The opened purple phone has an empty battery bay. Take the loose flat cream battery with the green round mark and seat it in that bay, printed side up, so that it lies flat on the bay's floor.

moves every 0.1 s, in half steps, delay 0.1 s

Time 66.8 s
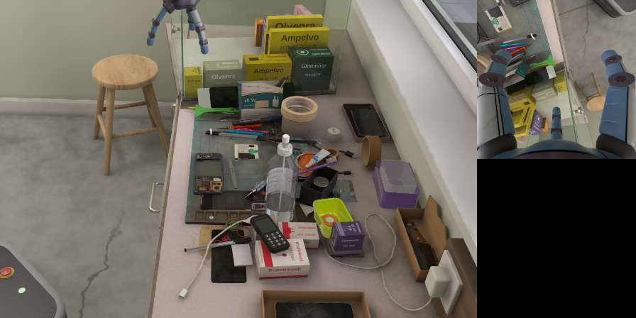C536 R470651582500600500427500569142t500418647i571541647m429541647e447590571

hold
R505500493501504496500t500506500i495497500m505497500
R510500482502508488500t500512500i490494500m510494500
R520498469504516478500t500511500i490494500m510494500
R528494457506522470500t500509499i491495499m509495499
R535490449509526469500t500506500i491495500m509495500
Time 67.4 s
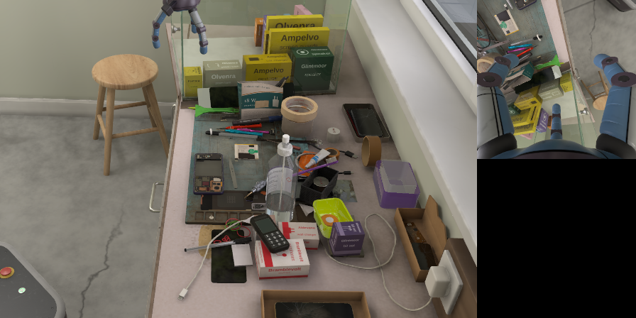C536 R472651578508600501432505573124t500430647i560535647m440535647e445590568

R538488446509528467500t500505500i490495500m510495500
R538486446511528470500t500506500i490494500m510494500
R538484446512528472500t500507500i490494500m510494500
R538484446512528477500t500508500i490494500m510494500
R539484444514528479500t500508500i496498500m504498500
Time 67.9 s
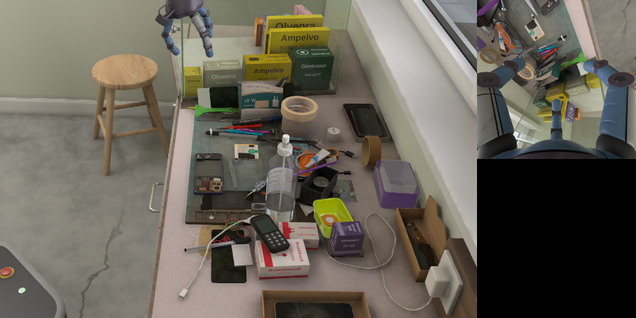C536 R481648566531595505451512586095t500440647i546527647m454527647e439590556

R538484446513528481500t500508500i496498500m504498500
R538484446514526484500t500508500
R538486446514526486500t500501500i494496499m506496499
R539488444514526490500t500513498i479488495m521488495
R541490444513526492500t500503500i501500500m499500500
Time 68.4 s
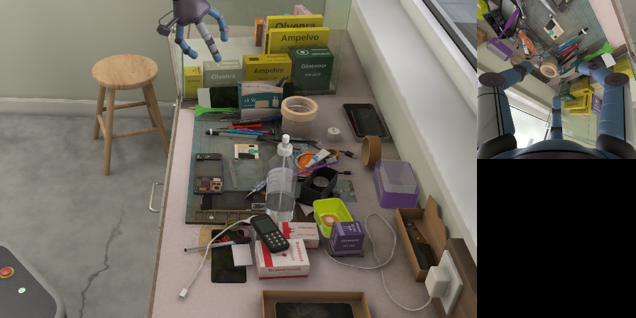C536 R490645554544589507471507595078t500449647i539522646m461522646e438590545

R541490444513526494500i505503501m495503501
R540492446514524496500
R537494449514524496500
R532498456511520498500i502501500m498501500
R525500464509516499500
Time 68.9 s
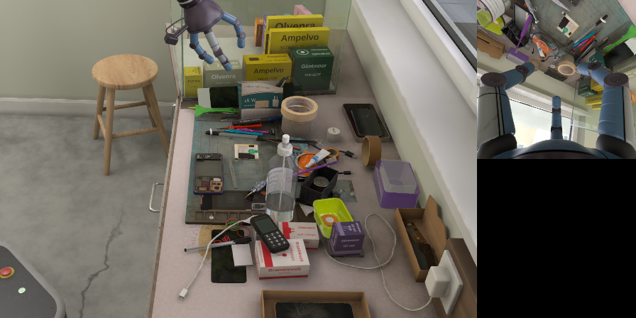C536 R499643542549587508490497599077t500453647i540523647m460523647e444589534

R517500476506512500500
hold
hold
hold
R502500501
R502506501
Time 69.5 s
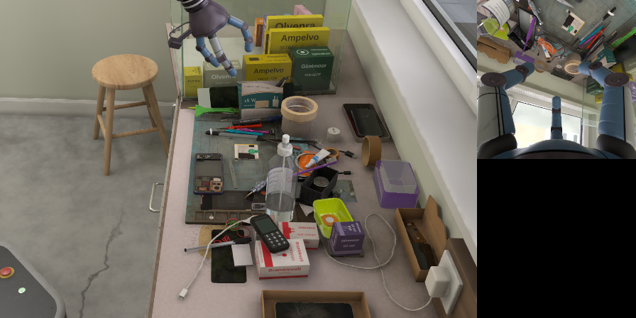C536 R502643539550587507496494600078t500453647i540523647m459523647e446590530

R500516500e502516501
R500530500e500530500
R500544500e502542501
R500556500e504550501
R500568500e508554501
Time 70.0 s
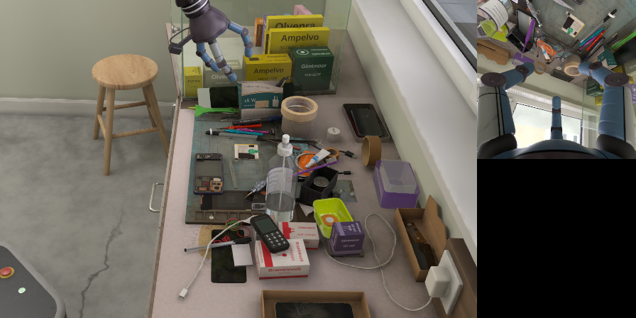C536 R502647539549587507496494600078t500453647i541523647m459523647e447594530

R500568500e508556501
R500566500e506554502
R500564500e502554501
R500564500e502554501
R500564500e502554501
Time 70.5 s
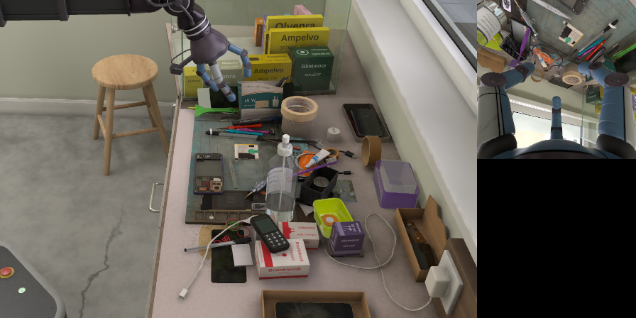C536 R502660538548587507497494600078t500453647i541523647m459523647e448607531

R500564500e500554500
R500564500e502554501
R500562500e500554500
R500564500e500554500
R500562500e500554500
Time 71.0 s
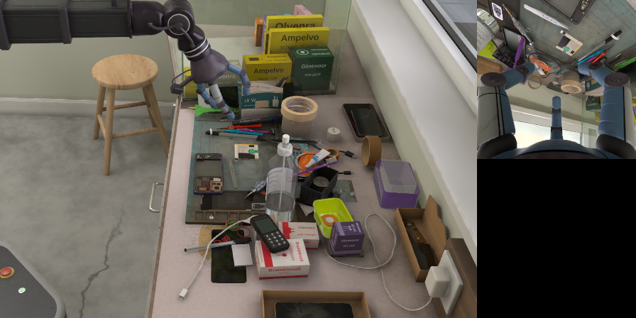C536 R502672538548587507497494600078t500453647i541523647m459523647e448619531

R500564500e502554501
R500564500e502554501
R500562500e502554501
R500558500e497554501
R500546500e494550500
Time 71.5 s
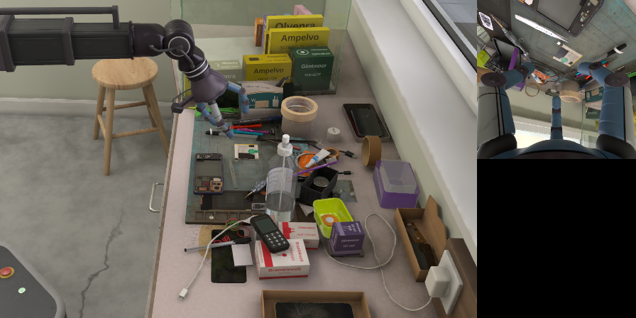C536 R502685538548587507497494600078t500453647i541523647m459523647e448632530

R499532502e494536500
hold
R500504500
hold
hold
hold
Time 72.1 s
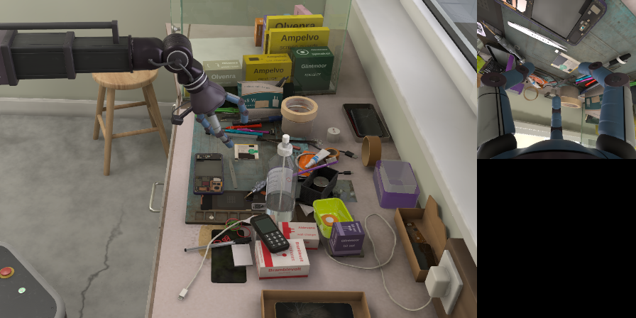C536 R502692538549587507496494600078t500453647i541523647m459523647e447638530

R508508503499500508500
R516516503496500518500
R528526506494500528500
R534530506494498536500
R540530508494498542500
R540526508493500544500
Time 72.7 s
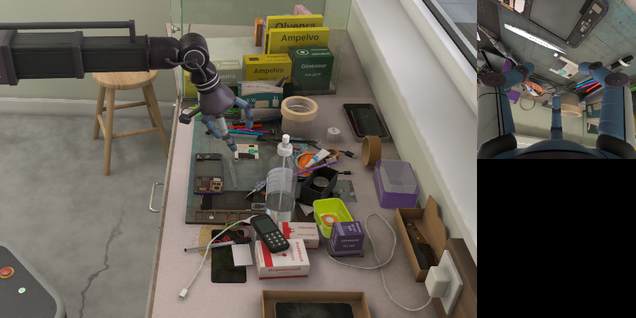C536 R505696539537593505497496600078t500453647i541523647m459523647e458638532

R539520510494500542500
R535512508494500540500
R530508506495500532500
R522504504498500525500
R512500502499500515500
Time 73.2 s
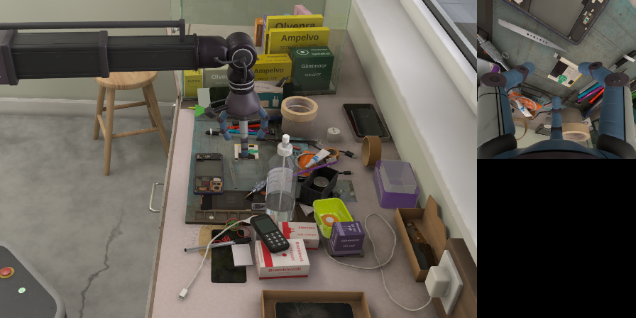C536 R513700541507600501497499600078t500453647i541523647m459523647e484638537

R506500500499500508500
R502500501
hold
hold
hold
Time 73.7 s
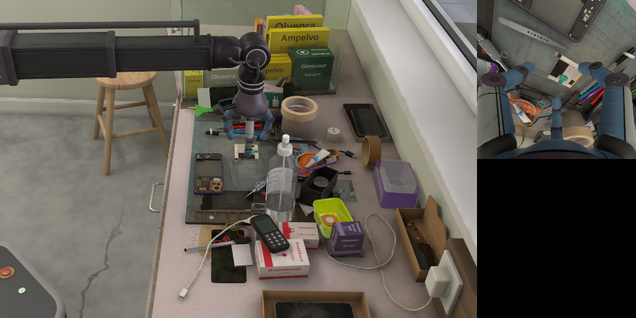C536 R514700541500600500497500600078t500453647i541523647m459523647e490639537

hold
R500504500
R500518500e500518500
R500536500e500536500
R500550500e500548500
R500552500e500552500
R500542500e500544500
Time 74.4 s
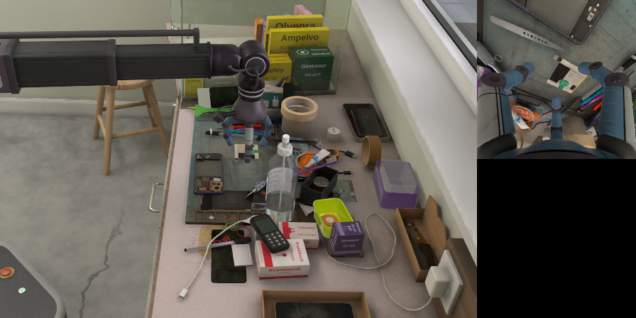C536 R514706541500600500497500600078t500453647i541523647m459523647e489644537

R500524500e500526500
hold
hold
R500500500
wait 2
Rt500505500i496498500m504498500
hold
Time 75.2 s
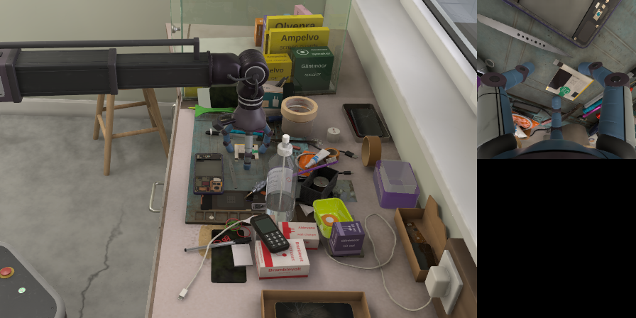C536 R514711541500600500497500600078t500453647i541523647m459523647e489649537

Rt500505500i496498500m504498500
Rt500505500i496497500m504497500
Rt500505500i496497500m504497500
Rt500504499i496497499m504497499
Rt500507498i491495498m509495498
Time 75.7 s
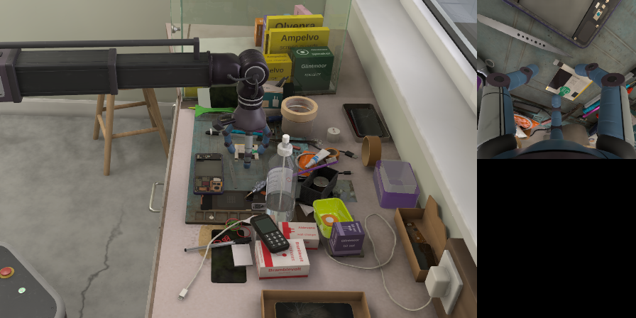C536 R514711541500600500497500600066t500460647i536521647m464521647e489649537

Rt500501500i499500500m502499500
R499500502t500504501m500501501
R501500504t500503501
Rt500504500i500501500
R501500504i494497499m506498499
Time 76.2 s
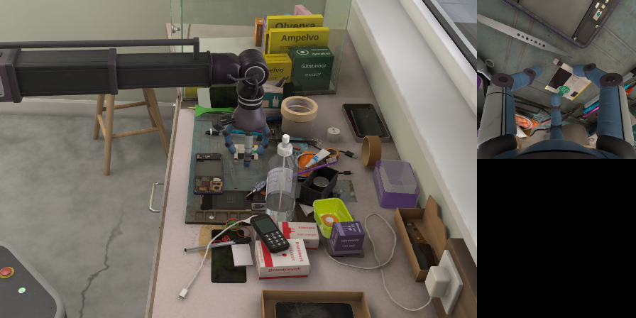C536 R514711541500600500497500600058t500467647i533519646m466518647e489649537

R501500504t500505498i490495498m511495497
Rt500508497i486493496m514493496
Ri486494497
Rt500503499
hold
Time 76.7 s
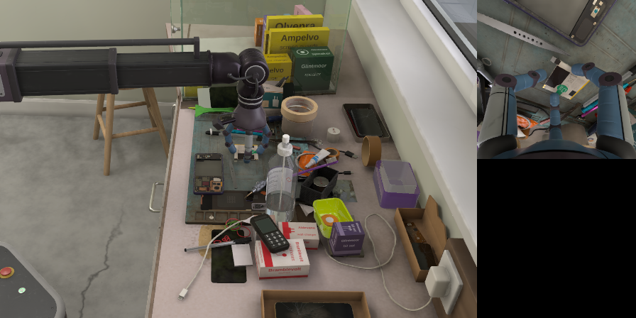C536 R514711542500600500497500600050t500475644i533515646m466515646e490649538

hold
R501496498
R500484500e498484499
R500468500e498468499
R500462500e497462501
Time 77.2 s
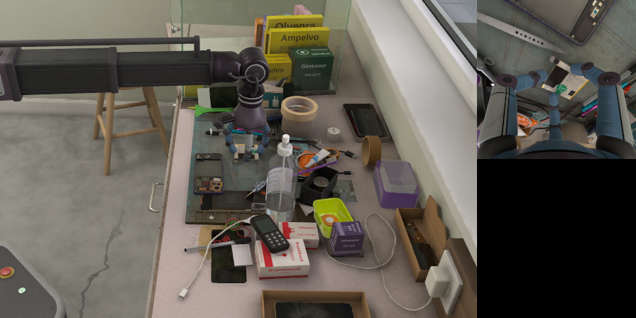C536 R514709542500600500497500600049t500475644i533514647m466514646e490648538

R500468500e498468499
hold
hold
hold
R481500487496498499500
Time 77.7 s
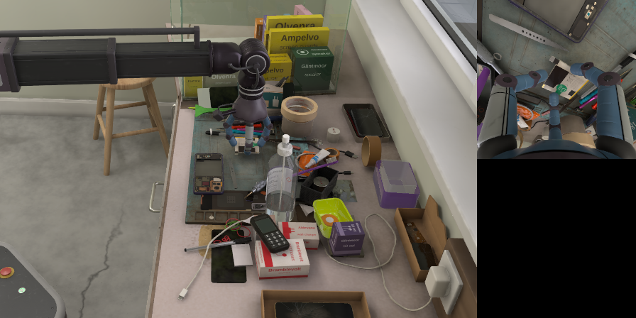C536 R514704542500600500497500600049t500475644i533514647m466514646e490643538

R463500472492498499500
R436498452487498500500
R421498440485498501500
R413498435484496503500
R416496436484496503500
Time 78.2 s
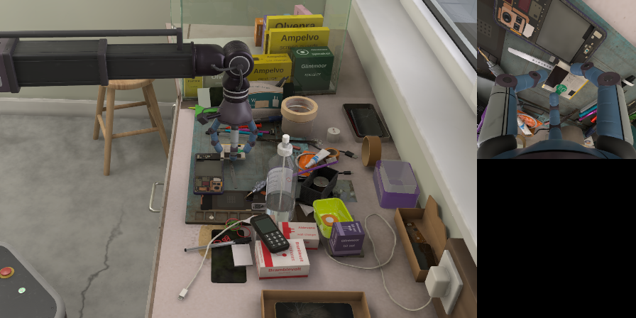C536 R503704533500600492496508600049t500475644i533514647m466514646e480643535

R431496448485496501500
R448496460489498500500
R470498477494498500500
R485498488
hold
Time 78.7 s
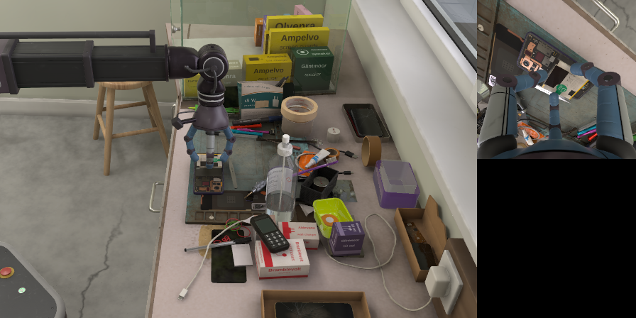C536 R491704524500599484493516599049t500475644i533514647m466514646e466643530

hold
R500500500
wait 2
R500504500
R500514500e501516503
R500526500e501526503
R500528500e501528503
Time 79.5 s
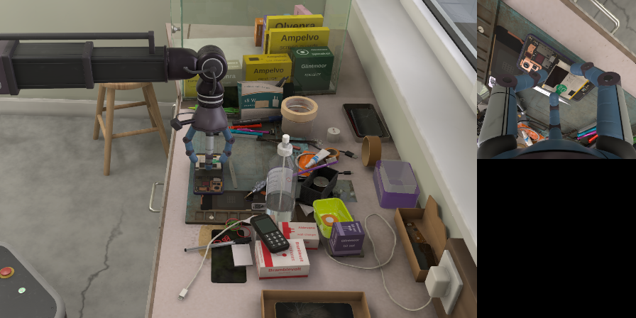C536 R490705523500599484493516598049t500475644i533514647m466514646e466644530

hold
hold
hold
hold
hold
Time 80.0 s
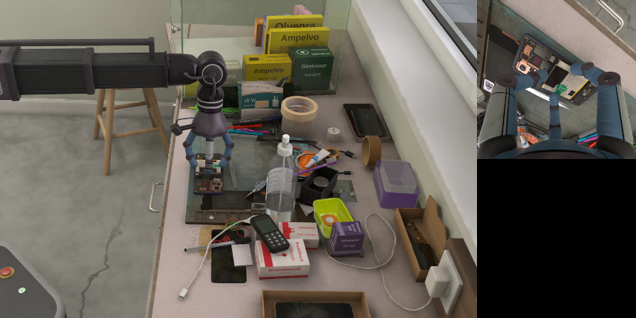C536 R490708523500599484493516598049t500475644i533514647m466514646e466647530

R501500503i487496497m513496497
Rt500496501i491499498m509499498
Rt500488502i499503499m502503499
Rt500483502i504506500m496506500
Rt500486502i505507500m495507500
Ri504506500m496506501
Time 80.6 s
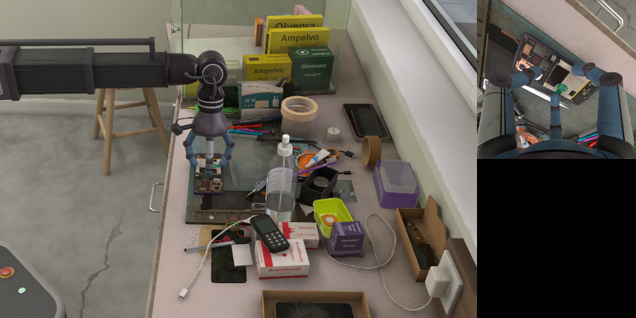C536 R490708524500599484493516598061t500462646i535517646m465517646e466647531

hold
Ri500501500m500501500
Rt500503500i497499500m503499500
R501500504t500505500i496498500m505498500
R499500510t500505500i494496500m507496500
R499500510t500506500i496497500m504497500
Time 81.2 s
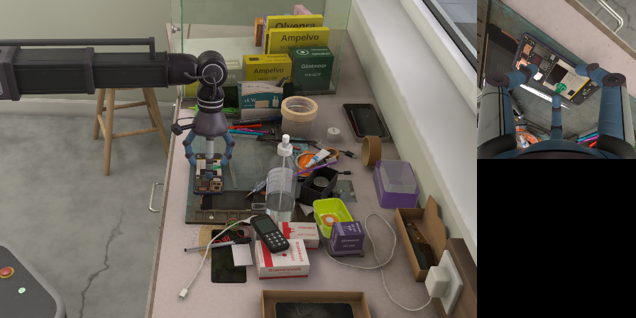C536 R490708524500599484493516598066t500460647i536521646m464521647e466647531

Rt500506500i496497500m504497500
Rt500505500i496498500m504497500
Rt500502500i499499500m502499500
Rt500505499i494497499m506497499
Rt500501500i498499500m501500500
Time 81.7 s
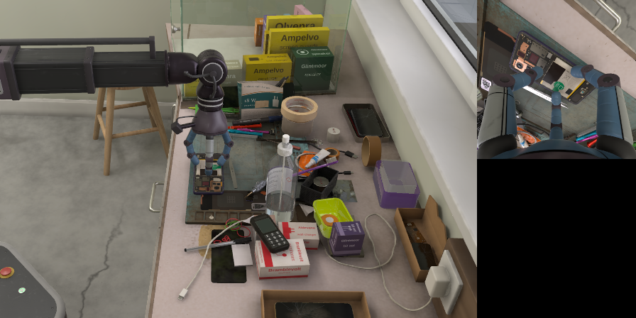C536 R490708525500599484493516598051t500467647i530517646m471516647e466647532

Rt500503499i497498499m504498499
Rt500499500i500500501m499501500
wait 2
R500502500
R500506500t500499500
R500510500
hold
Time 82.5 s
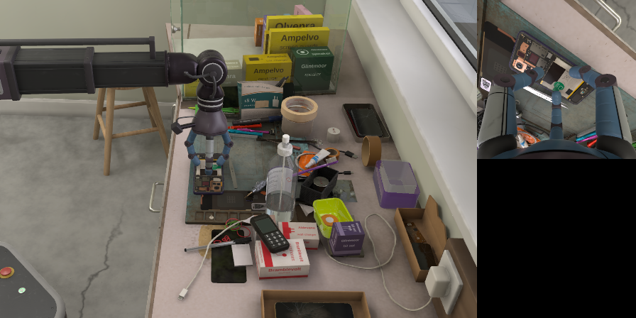C536 R490708525500599484493516598047t500469646i527516647m472516646e466647532

hold
hold
Ri501502500
R503502499497500501500m500502502
Ri501503501
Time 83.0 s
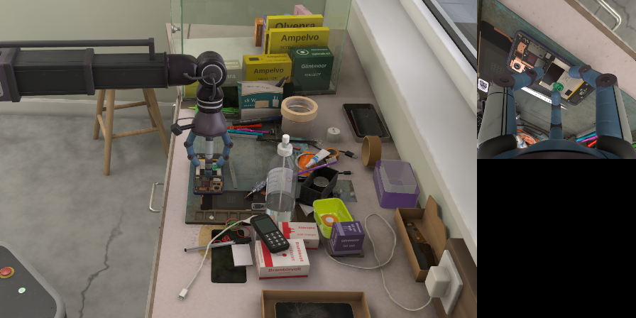C536 R490709525500599485493515599047t500468646i528515646m472515645e466648532

R501500498i500503501
R501490498m499502503e501490503
R501472498e501472503
R501452498e501456503
R500440500i500499500e501446503
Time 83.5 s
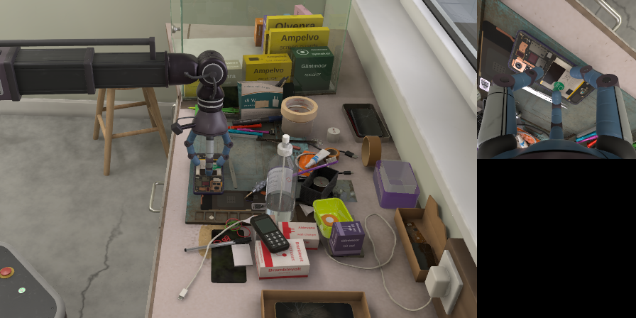C536 R490708525499599484493516598049t500468646i528517646m472517647e466647532

R500438500m500499499e501444503
R500446500e500446500
R500462500e500462500
hold
hold
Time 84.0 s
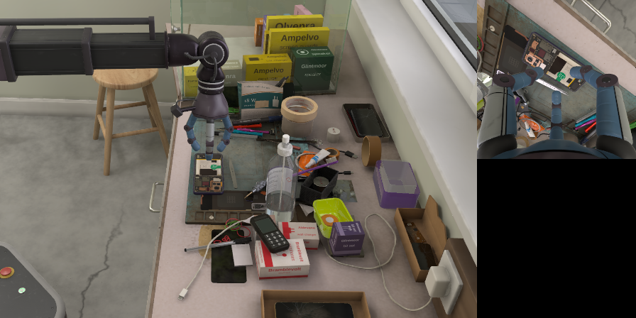C536 R490696525499599483493517598049t500468646i528517647m472516647e466635532

hold
R487502500503500492500t500497500i502501500m497502500
R473502497506500483500t500491500i507504500m493504500
R453500496512498472500t500486500i512507500m488507500
R441496494515498465500t500483500i515508500m485508500
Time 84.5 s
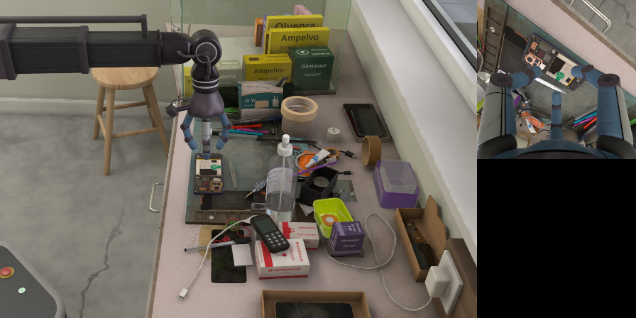C536 R488696525505599485494515599059t500462646i532519647m468518647e462635531

R432490493516496461500t500488500
R432484493516496461500
R432480493515496465500
R434478494514498467500i501501500
R436478494513498471500
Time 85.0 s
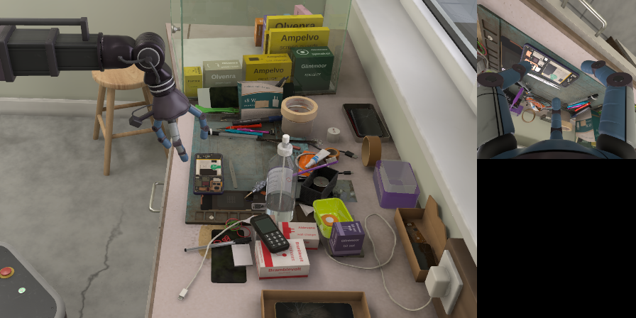C536 R476693524530595496494506600087t500448646i545525647m455525647e432635524

R441480494509498474500
R451484495507498481500
R463490497505500487500
R479494499
hold
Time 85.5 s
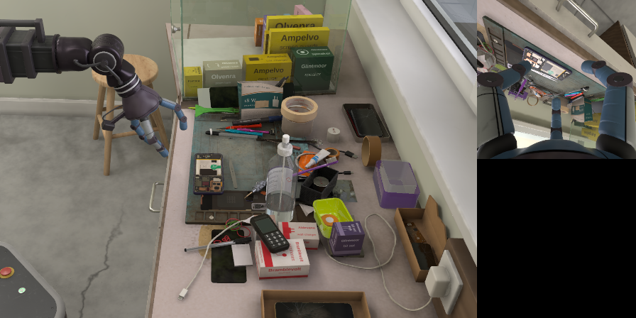C536 R464689523547588503494500600088t500448646i545526647m455525647e410635519

hold
R500500500
hold
hold
hold
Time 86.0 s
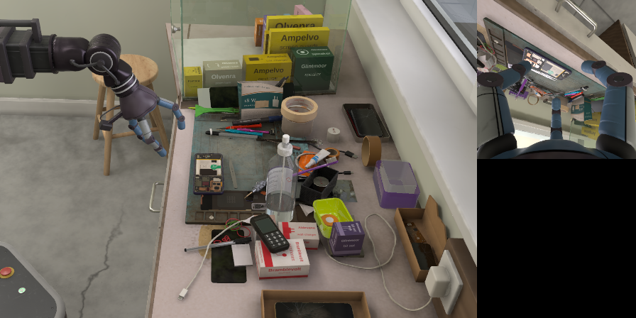C536 R463689523548588503494499600088t500448646i545526647m455525647e409635519

hold
hold
hold
hold
hold
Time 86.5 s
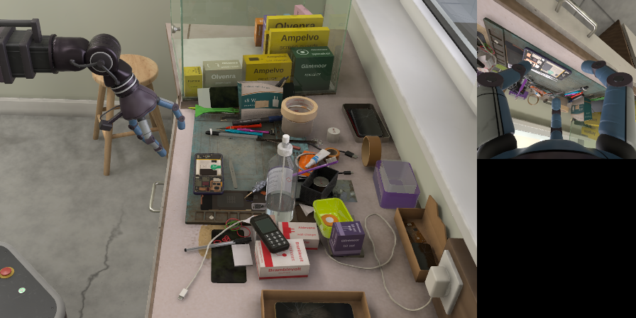C536 R463689523548588503494500600088t500448646i545526647m455525647e409635519

done
